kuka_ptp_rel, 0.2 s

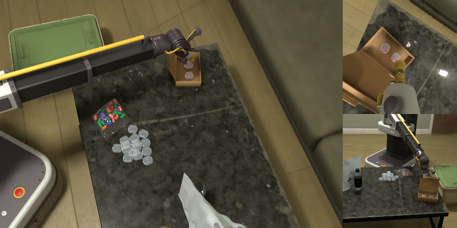R joints -56 83 216 216 0 -56 149, 610 818 134, 25 37 -89, 97 -10 23, 40. Torso joints 345. Camera 917 -32 1359, -19 42 -89, 88 47 4

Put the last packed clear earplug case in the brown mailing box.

END
